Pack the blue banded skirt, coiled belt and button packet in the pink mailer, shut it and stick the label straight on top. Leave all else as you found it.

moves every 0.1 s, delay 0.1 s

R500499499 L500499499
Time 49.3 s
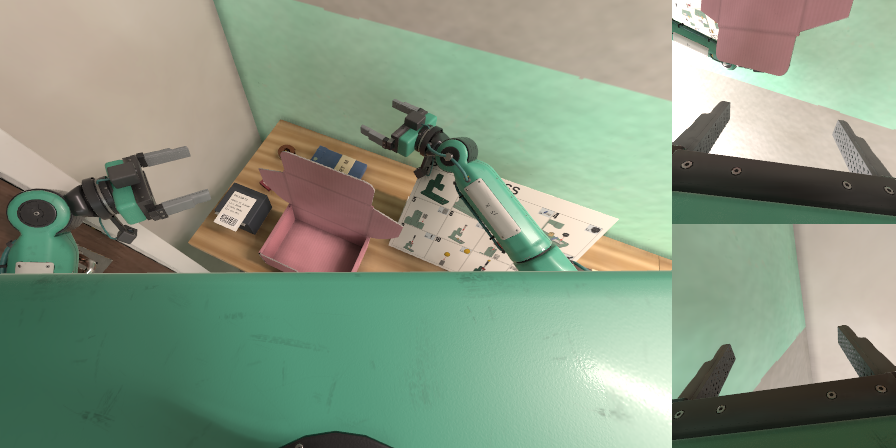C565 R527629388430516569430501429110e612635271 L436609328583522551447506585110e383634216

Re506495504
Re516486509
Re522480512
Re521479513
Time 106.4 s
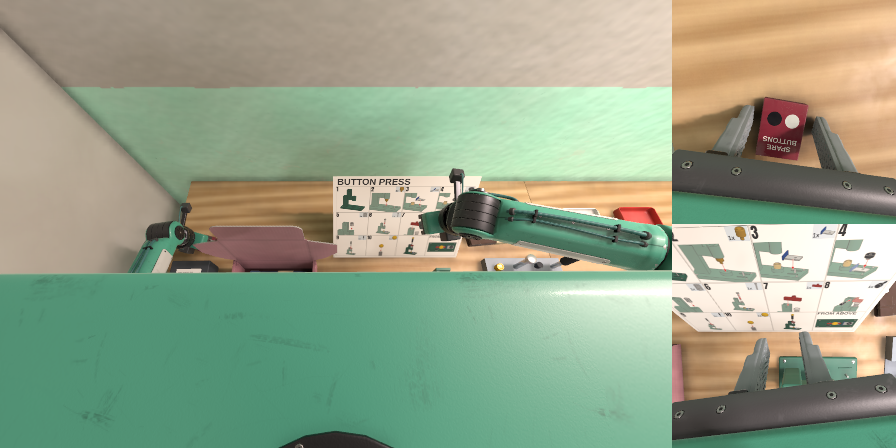C565 R560665330494593537599500516032e647595275 L388730341508596528596500472063e391643239

hold
L500499499500500500496
hold
L500500499501500500496
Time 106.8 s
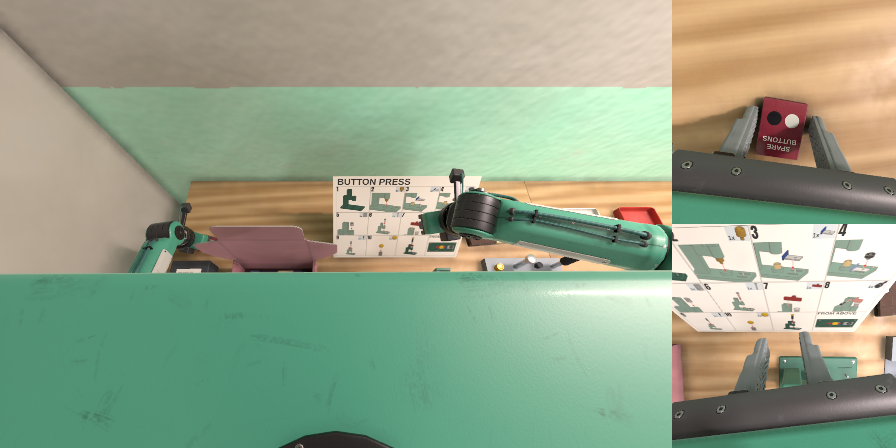C565 R560665330494593537599500516032e647595275 L388730341508596528596500472055e391643239

hold
L500499499500500500496
hold
L500499500500500500496
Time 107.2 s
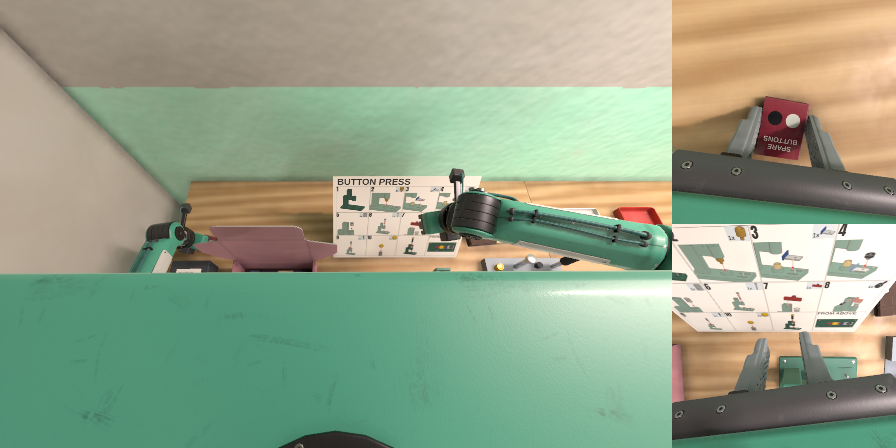C565 R560665330494593537599500516032e647595275 L388730341508596528596500472047e391643239

hold
L500499499500500500496
hold
L500499499500500500496
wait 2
L500491499
L499481499500500500506
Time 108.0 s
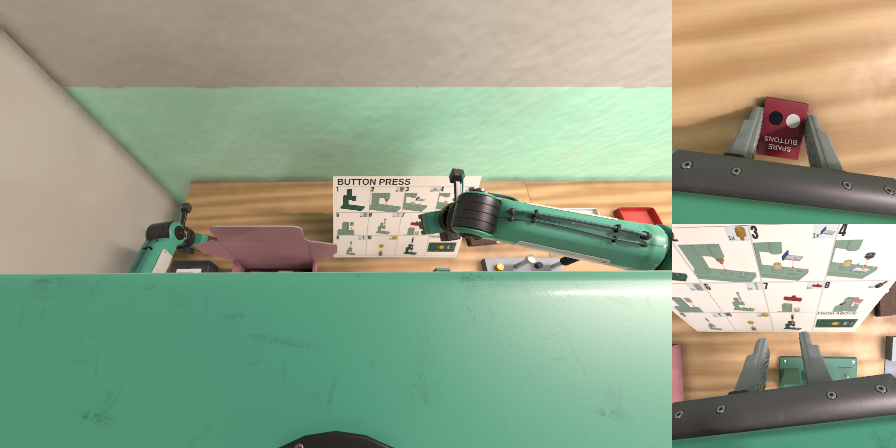C565 R560665330494593537599500516032e647595275 L388730341508596528596500472044e391642239

L498471499501499499500
L497465498501499498500
L495457494502498495500
L492453488503497493500
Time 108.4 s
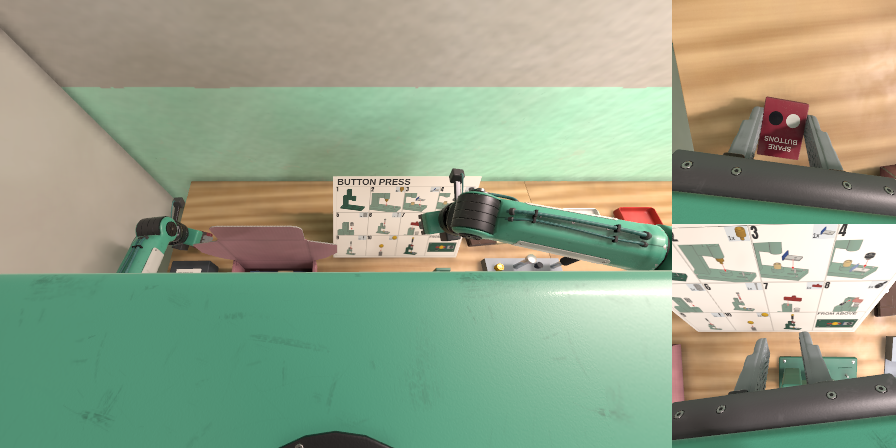C565 R560665330494593537599500516032e647595275 L387717341510595529596498474044e386639233

L493458475503496493500e488489466
L497466462502495494500
L505476453501495495500
L514483450501496497500
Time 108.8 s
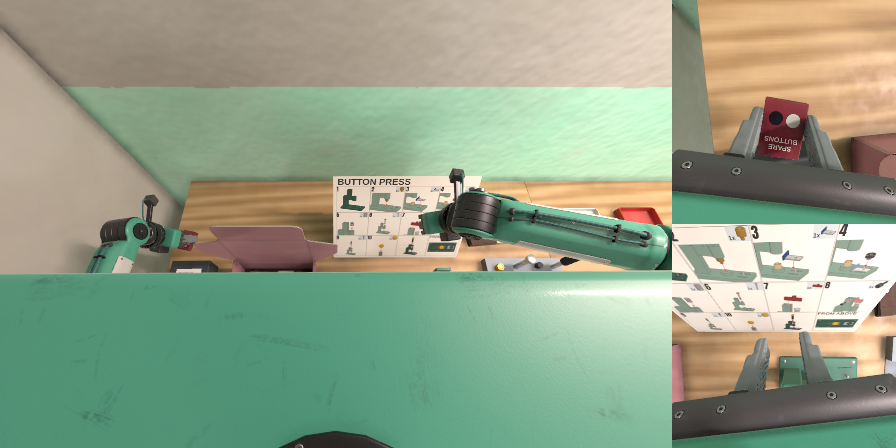C565 R560665330494593537599500516032e647595275 L386699326516593534598490481044e382634216

L523489451500496498500
L530491454499496500500
L537492460498496501500
L541492466498497502500e528501469
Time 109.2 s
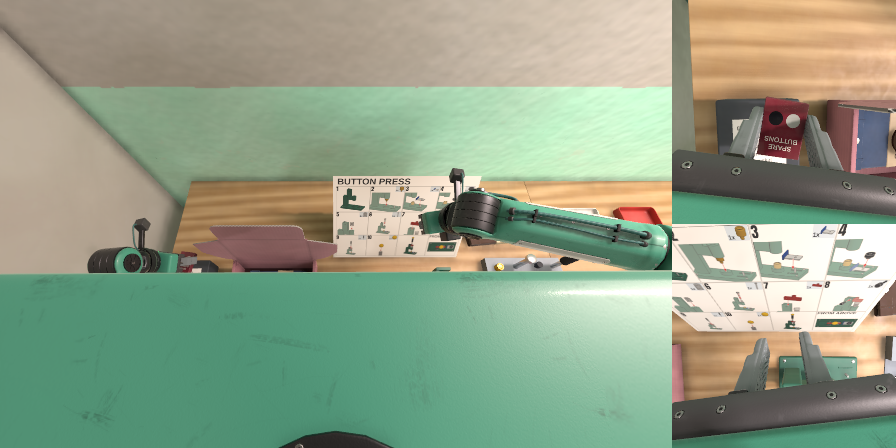C565 R560665330494593537599500516032e647595275 L396695309515593534598489486044e388630197

L546493472498497502500
L549493477498497502500
L551494483498497503500
L552495487498496503500
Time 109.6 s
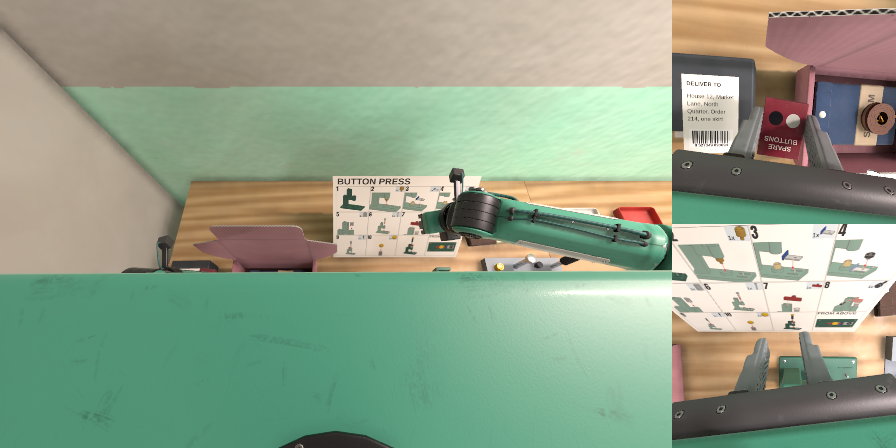C565 R560665331494593537599500516032e647595275 L415692299510594532599492491044e402633189

L552500492498496504500
L549507495498496504500
L538519498498497504500
L524528500499497503500
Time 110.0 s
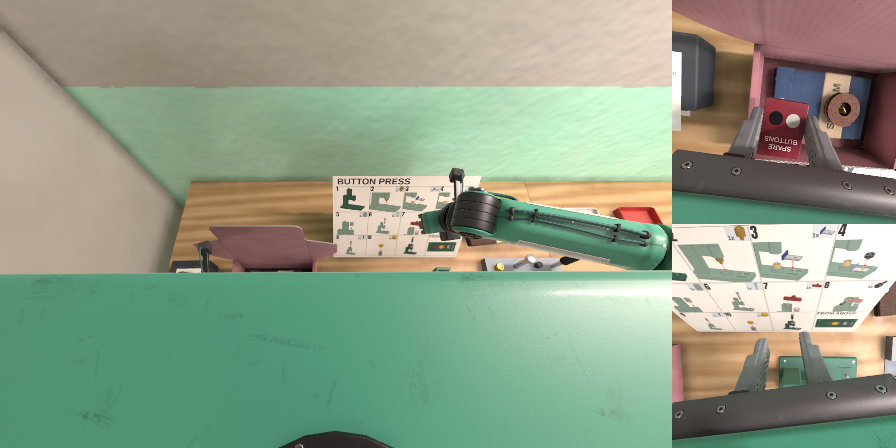C565 R560665331494593537599500516032e646595275 L436694296503595530600498497044e420639189

L511528501
L503521501
L499512500
hold
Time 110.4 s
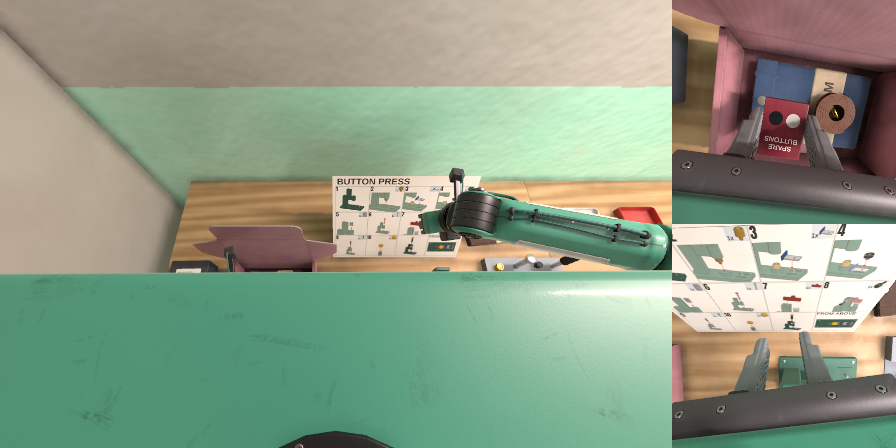C565 R560665330494593537599500516032e647595275 L441704297500596530600500499044e424640190

hold
hold
hold
hold
